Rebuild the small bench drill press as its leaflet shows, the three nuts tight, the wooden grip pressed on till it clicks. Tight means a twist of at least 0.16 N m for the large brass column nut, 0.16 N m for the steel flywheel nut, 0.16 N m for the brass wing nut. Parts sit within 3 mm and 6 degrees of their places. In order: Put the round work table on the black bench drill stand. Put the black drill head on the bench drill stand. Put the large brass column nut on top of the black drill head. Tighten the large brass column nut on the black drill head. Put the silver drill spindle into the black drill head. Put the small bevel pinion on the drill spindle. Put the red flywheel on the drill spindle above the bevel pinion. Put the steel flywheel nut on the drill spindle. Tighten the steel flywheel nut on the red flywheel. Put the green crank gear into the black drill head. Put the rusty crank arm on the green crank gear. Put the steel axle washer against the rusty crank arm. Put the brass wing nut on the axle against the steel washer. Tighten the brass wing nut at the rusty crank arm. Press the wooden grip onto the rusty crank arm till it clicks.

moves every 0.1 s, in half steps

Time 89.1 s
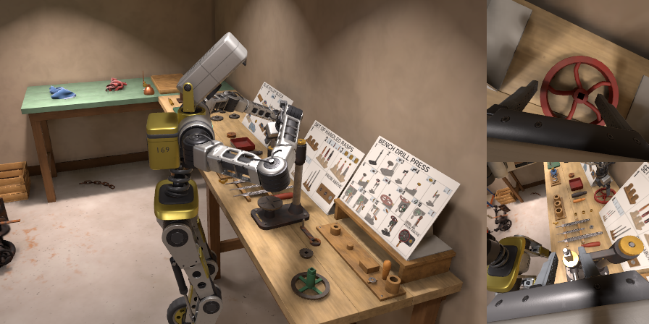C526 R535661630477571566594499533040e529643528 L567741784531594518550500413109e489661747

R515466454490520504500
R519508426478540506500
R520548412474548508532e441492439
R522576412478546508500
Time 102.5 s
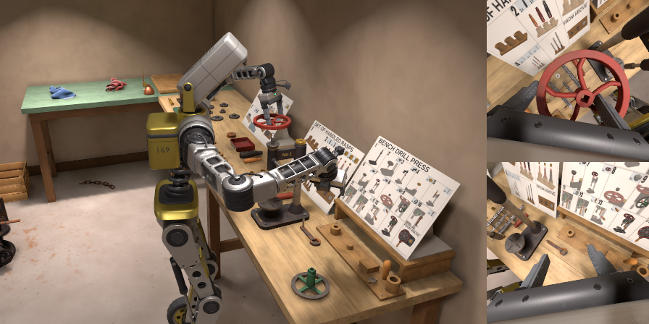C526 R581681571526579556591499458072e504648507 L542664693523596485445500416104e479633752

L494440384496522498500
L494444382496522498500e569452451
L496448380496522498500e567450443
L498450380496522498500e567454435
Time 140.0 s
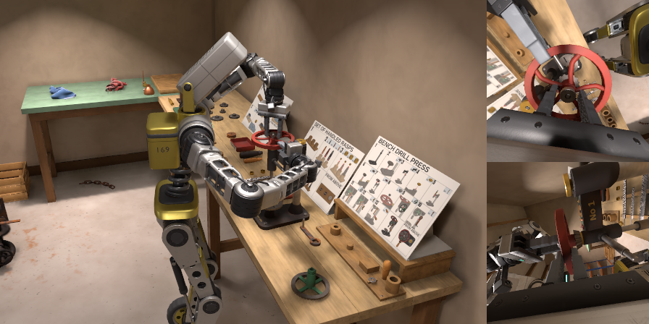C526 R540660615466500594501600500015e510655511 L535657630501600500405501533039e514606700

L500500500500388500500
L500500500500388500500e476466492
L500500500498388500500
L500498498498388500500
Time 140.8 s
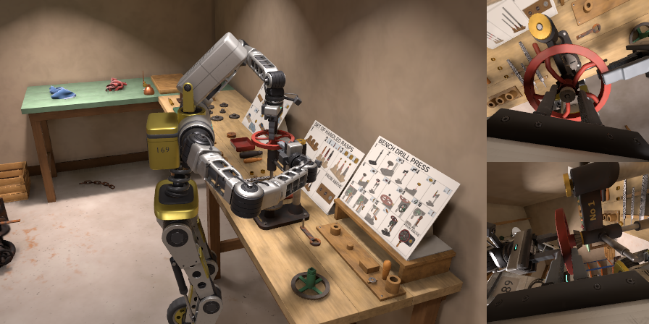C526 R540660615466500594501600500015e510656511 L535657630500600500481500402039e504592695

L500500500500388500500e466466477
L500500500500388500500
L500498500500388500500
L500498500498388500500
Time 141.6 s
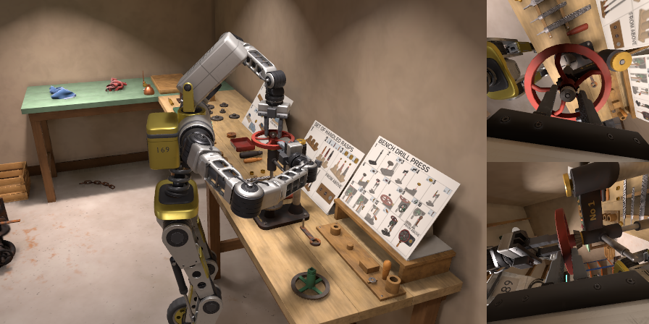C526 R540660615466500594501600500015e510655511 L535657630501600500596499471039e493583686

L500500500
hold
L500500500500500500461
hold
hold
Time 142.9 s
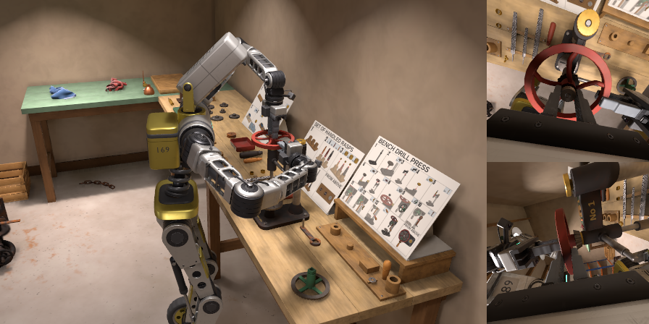C526 R540660615466500594501600500015e510655511 L535657630500600500530500405026e503591694

L502502500500610500500
L502502500500610500500
L502502498498608500500e522530514
L502502498498608500500
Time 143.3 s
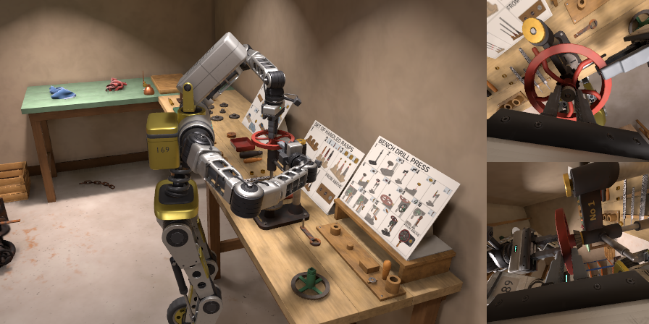C526 R540660615466500594500600500015e510656511 L535657630500600501450501413026e509598697

L502502498500610500500
L502502498498610500500
L502502498498610500500
L500502498500610500500e518528506
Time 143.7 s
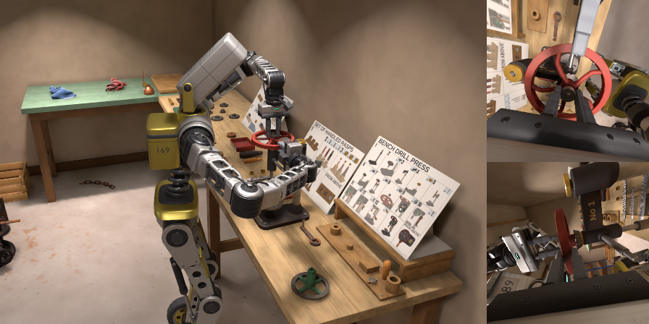C526 R540660615466500594501600500015e510656511 L535657630501600500402501479026e514605699

L500502498500610500500
L500502498500610500500
L500502498500610502500
L500502498500610500500e514524500
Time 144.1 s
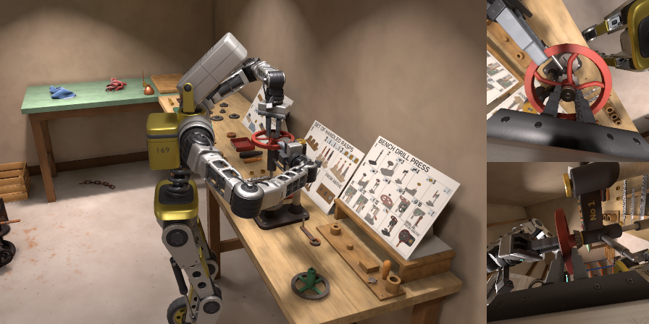C526 R540660615466500594501600500015e510656511 L535657630501600500418500558026e518612700

L500502498500610500500
L498502498500610500500
L500502498500612500500
L500502498500612500500e508518498
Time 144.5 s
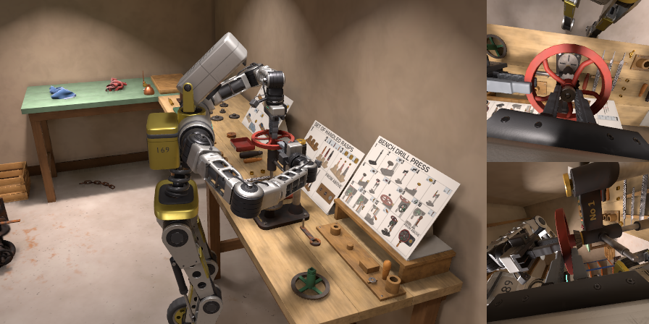C526 R540660615467500594501600500015e509656510 L535657630501600500487500599027e521617700

L500502498500612500500e500500500
L500502498502606500500
L498502500502568500500
hold
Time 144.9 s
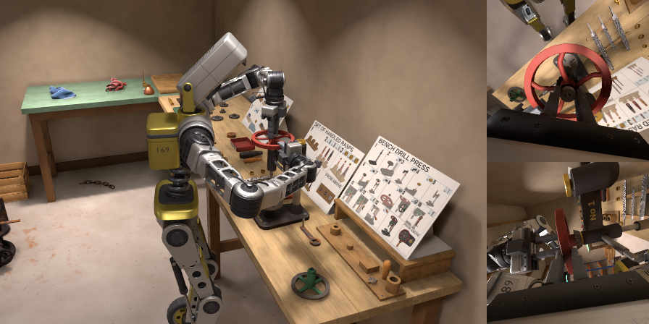C526 R540660615467500594501600500015e509656510 L535657630501600500553499585027e521619699

hold
hold
R500500500500498500525 L500502498500502502520
hold
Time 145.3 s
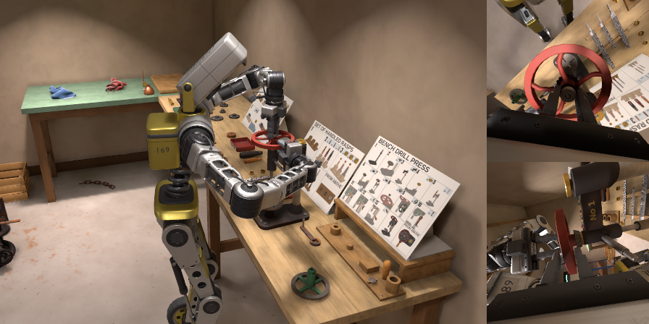C526 R540660615466500594501600500040e509656510 L535657630501600500554500584044e521619699

hold
hold
R504500492 L500490502e492484502
R510500476 L500472502e484464502
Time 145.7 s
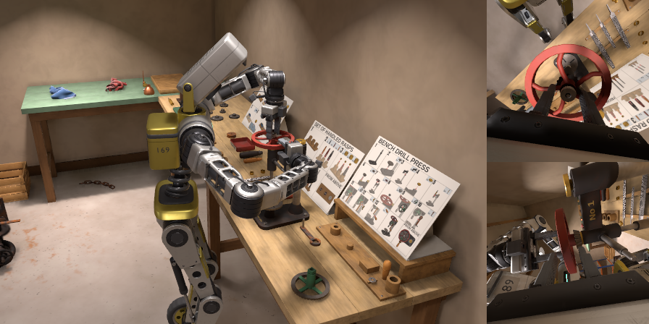C526 R541660613466500594501600500040e510656511 L535656630500600500555500584046e521618699

R515504456494502500500 L500456502498488498500e480456500
R521508442484506498500 L502450504498468494500e478460502
R525524430468514495512 L504458514496446490504e476466512
R525546418450522493500 L506470528494426488500e472470528
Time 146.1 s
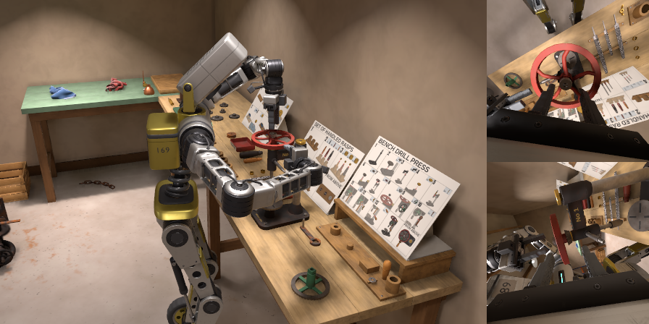C526 R546664600474518595502598482052e503652506 L536646632506600499527500596050e516609700

R524564410440526491500 L509484540492418488500e471474541
R522578406438528489500 L509494546490416490500e469482549
R520584404440530489500 L511504550488416490500e469490553
R518588404442530491500 L511514554486416488500e467496557
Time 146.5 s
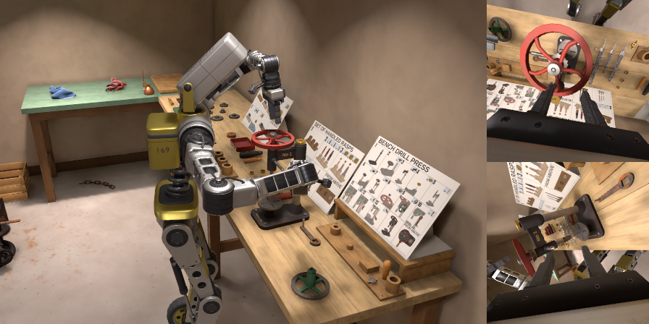C526 R550681579496560580500580440052e490647501 L538646642516599497464508593050e509605711

R518588404444530489500 L511522556482416488500e465500561
R518588404444530487500 L511530558480416490500e465506561
R516588404446530487500 L511540560480418490500e465514559
R516588404446532487500 L511548560478418490500e463520559
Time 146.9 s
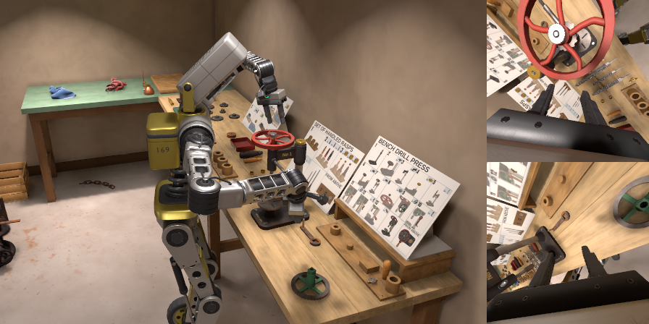C526 R554700557518586547488550414052e481646499 L540654655526596495418525552050e502606724

R516586404446534485500 L509556560474418492500e463526559
R516586404446534483500 L507564560472418492500e463532559
R516584412448532483500 L507572560470420493500e465540557
R517578424452530483500 L505580558468420493500e465546555
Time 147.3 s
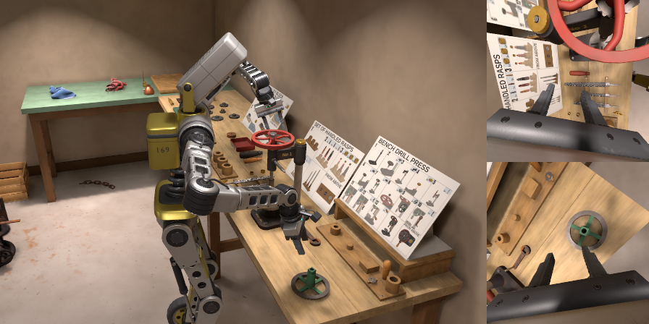C526 R558719537536593505469516406052e479646499 L542668669536593493407535489050e494613737

R515564442460526483500 L503588558468422493500
R511548464468520485500 L499594556466422493500
R508530482478514490500 L497598554462424493500
R506512494 L495600552462426493500
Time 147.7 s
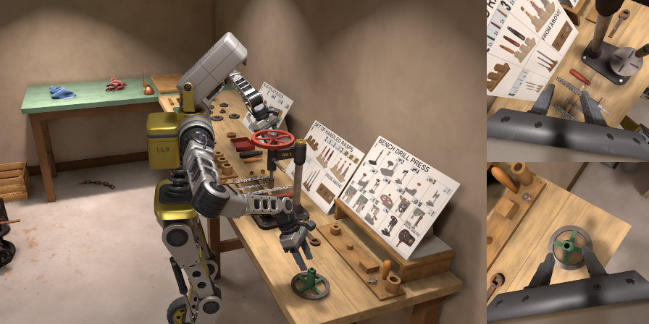C526 R560728530543588481458501409052e485649500 L542690681545589491432527432050e485627748

L495596548462428495500
L495586542462434495500
L495570536466444495500
L497550530472454496500e466530513
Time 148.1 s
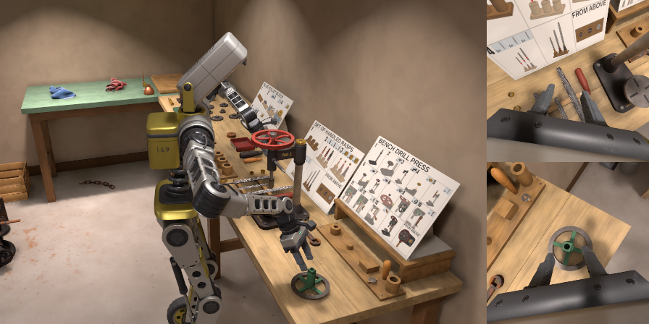C526 R560728530543588480458500409052e485649500 L541707690552585490472506404050e476642754

L498528520480468498500
L500510510
L500502502
L502500500500500500500
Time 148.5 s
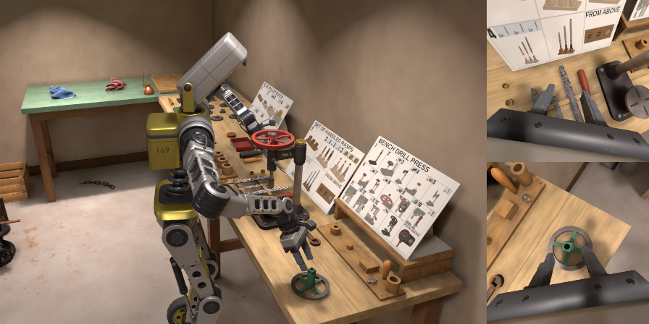C526 R560728530543588480458500409052e485649500 L541710691554584490482500402050e473644755

hold
L500500500
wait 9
Re500500500
Re500500500
Re500500500
Re500500500
Re500500500
Re500500500
Re500500500
Re500500500
Re500500500
Re500500500
Re474552498
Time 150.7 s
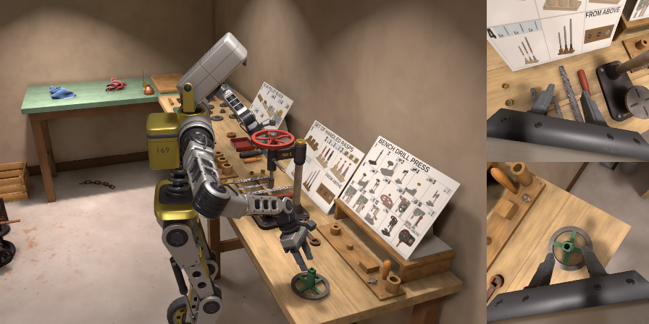C526 R560728530543588480458500409052e485649500 L541710691554584490482500402050e473644755

Re464572501
Re448598503
R490504484e430622507
Re412644516
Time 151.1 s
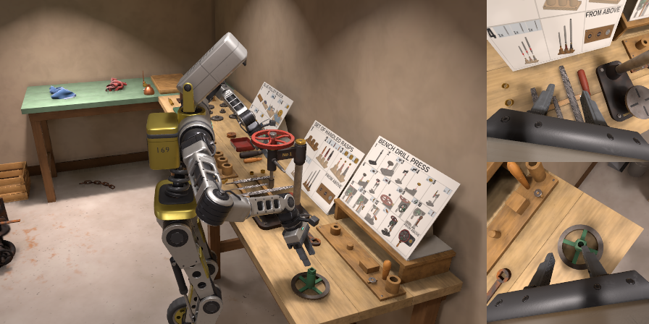C526 R563728538545588484465501406052e487655501 L541710691554584490482500402050e473644755

R477502450500516500500e398654524
Re396640526
hold
R469502431
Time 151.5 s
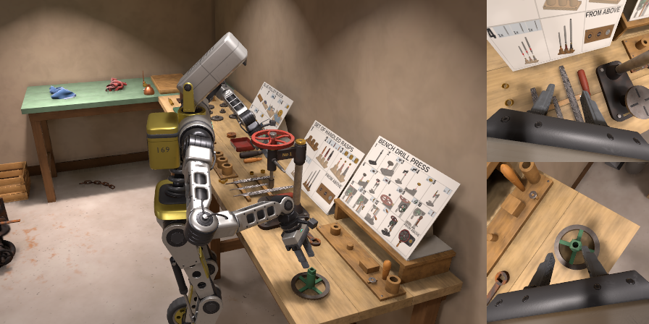C526 R560728532543588482459501409052e477674504 L541710691554584490482500402050e473643755

hold
hold
R508510502498500500500
R512524498
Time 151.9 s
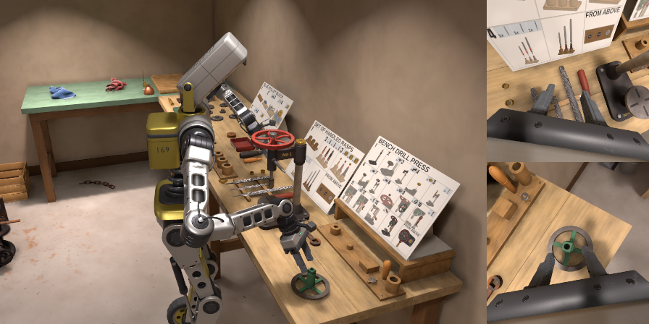C526 R561730530543588480458500409052e474677505 L541710692554584490482500402050e473643755

R514536496
R516542496
R514546496
R514546496
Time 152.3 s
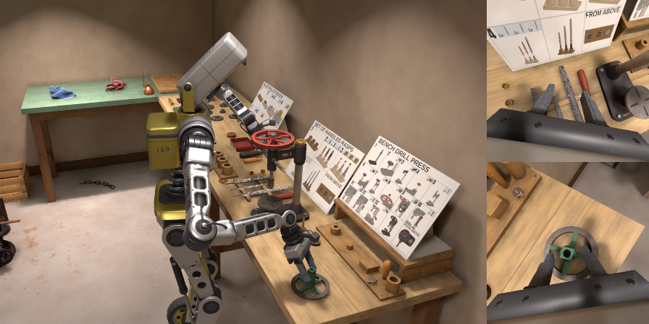C526 R564739529543588480458500409052e476682508 L541710691554584490482500402050e473643755

R512540494
R508530496
R504516498
R502506500498500500460
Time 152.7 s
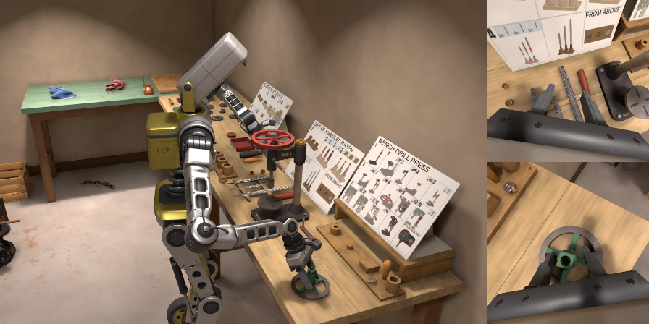C526 R565745528543588480458500409051e477686510 L541710691554584490482500402050e473643755

R502500500498500500460
R500500500500500500463
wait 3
R500484500
R500464502504498498500
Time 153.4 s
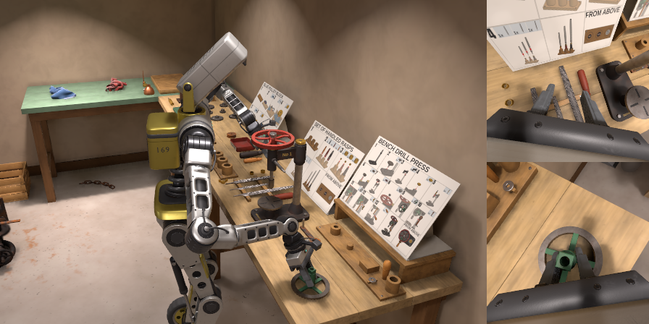C526 R565744528542588479458499409029e477686510 L541710691554584490482500402050e473643755

R502440514520488494500
R497424534540474491500e467438465
R493412560554464487500e456452475
R491406580560462483500
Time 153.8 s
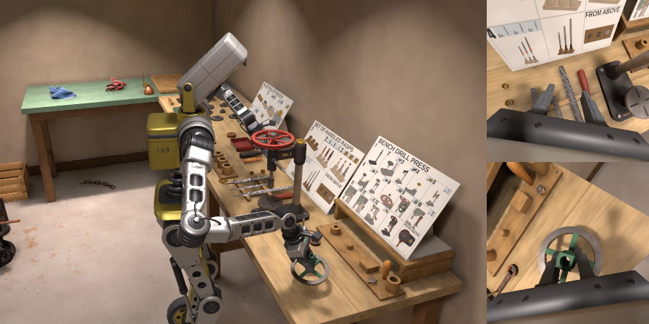C526 R564730536548587511474526407029e471676504 L541710691554584490482500402050e473644755

R488406590562462483500
R484408596562462483500
R484410598560464481500
R482410598560464481500
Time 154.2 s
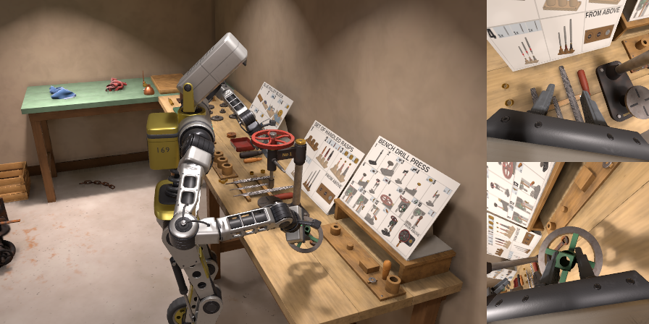C526 R561711556547564560505567426029e465681507 L541709691554584490482500402050e473643755

R478412600560464481500
R476414600562466481500
R474416600562466481500
R472420599562466481500
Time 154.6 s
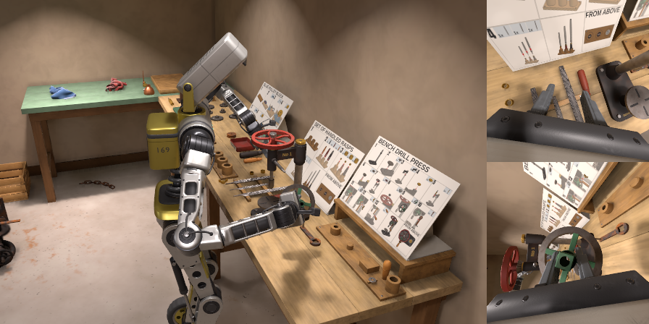C526 R556693578533524591530589466029e468694515 L541710691554584490482500402050e473643755

R472430589558468483500
R473442576552472485500
R477460560542478487500
R483474542530484491500
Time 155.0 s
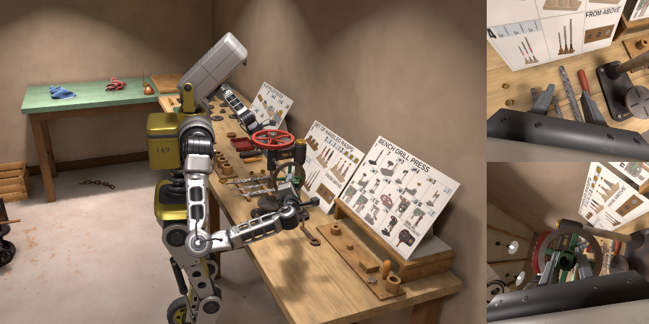C526 R551682594513486598544590507029e474706528 L541710691554584490482500402050e473643755

R490486522516492496500
R496494508
hold
hold
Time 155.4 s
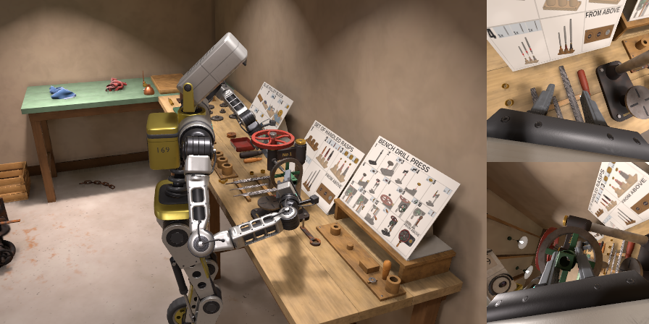C526 R549680597510479597545588515029e475708531 L541710691554584490482500402050e473643755

R494496508502500500500e496508512
R490494516e494510514
R488494526e494508512
R489496530e494506510
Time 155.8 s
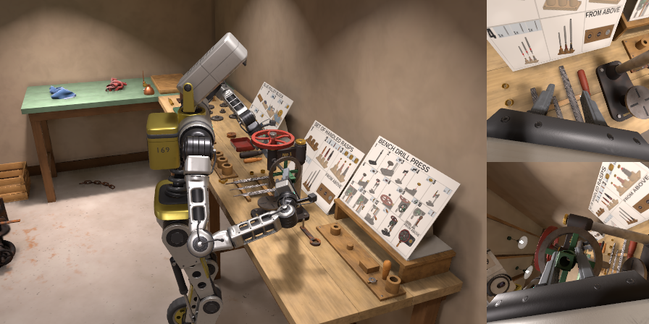C526 R548680600510479597545588515029e474710533 L541710691554584490482500402050e473643755

R490498526e494506508
R492496516e496504506
R496496508e498502504
R498496502504500500500e500502502
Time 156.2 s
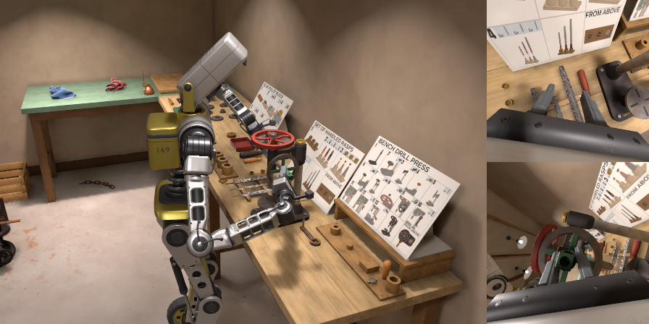C526 R546680604510479597545588515029e473710534 L541709691554584490482500402050e473643755

Re500502502
hold
R498498504
R494498516
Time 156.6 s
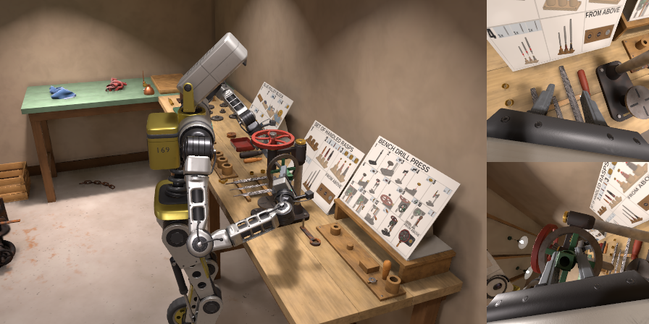C526 R546680604510478597545588516029e473710535 L541710691554584490482500402050e473643755

R488498528
R485498538
R483498544
R481498548
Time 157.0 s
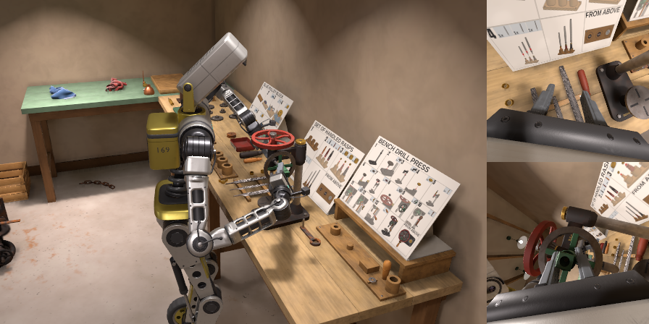C526 R543680612510478597545588516029e472712537 L541710691554584490482500402050e473644755

R483498546
R485498538
R488498526
R494498514
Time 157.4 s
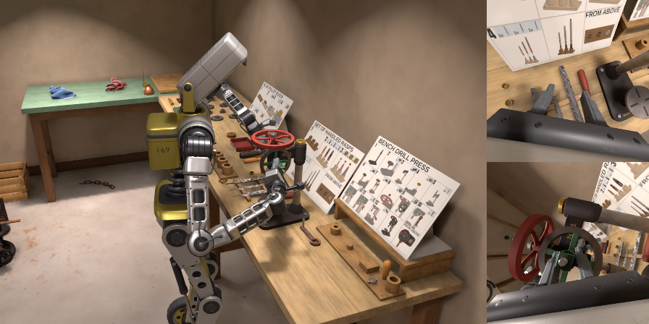C526 R540680621510478597545588516029e472713539 L541710691554584490482500402050e473644755

hold
hold
hold
R498500502500500500523
hold
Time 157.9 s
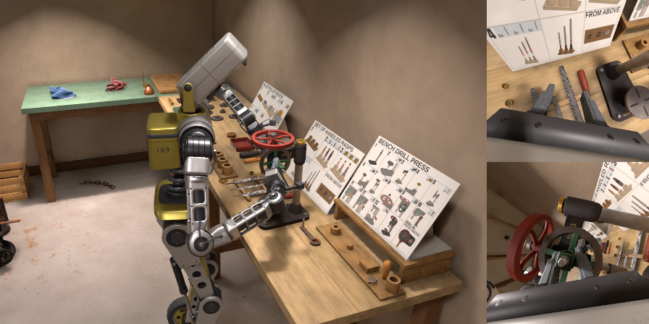C526 R540680621510478597545588516031e472713539 L541710691554584490482500402050e473644755

hold
hold
R502504488
R503506468
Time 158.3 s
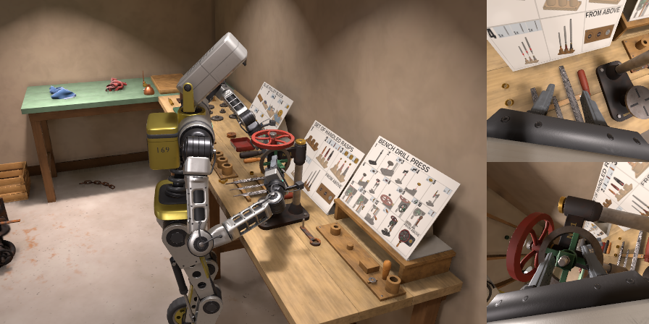C526 R540680620510478597545588516052e471713539 L541710692554584490482500402050e473644755

R503508450
R505510438
R507512432496498496500
R507516430486498488500e498482472
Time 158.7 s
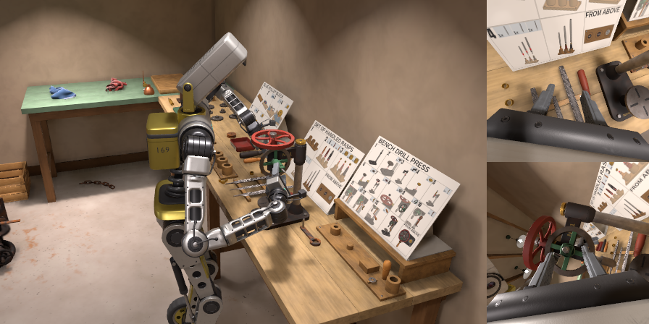C526 R541682607509479597546588515052e469710534 L541710691554584490482500402050e473644755

R517530438470498473488
R533556449451492455500
R549578463441486443500
R560590477437480439500
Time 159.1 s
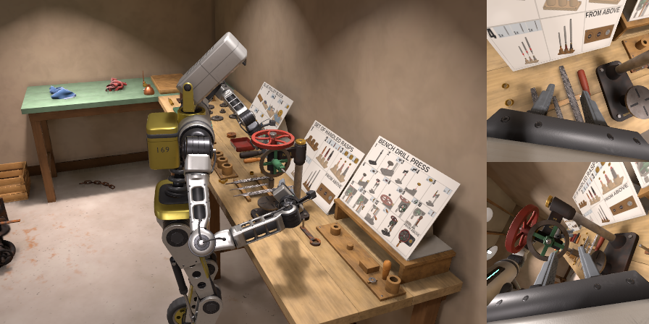C526 R548693596502510600571570492040e478704527 L541710691554584490482500402050e473643755

R566598487439472439500
R572604493441464443500
R572606497441458447500
R570606499443452449500
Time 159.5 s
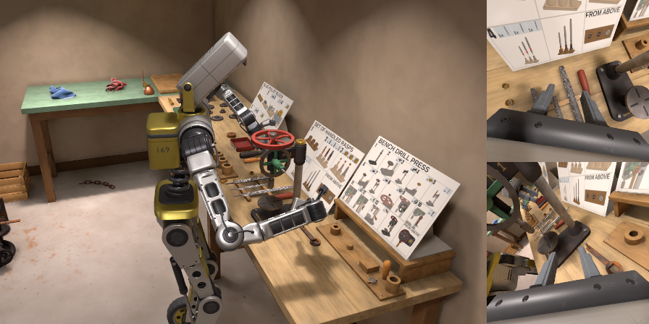C526 R563716594491554584596528492040e500698528 L541710691554584490482500402050e473643755

R562602503447448453500
R552596505449448461500
R536582507457454471500
R518562510470462481500
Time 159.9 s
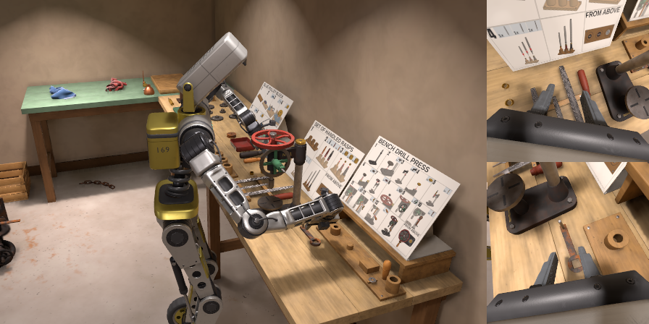C526 R574737594484583554597503525040e516694539 L541710692554584490482500402050e473643755

R506538508482476488500
R500516504492490494500
hold
hold
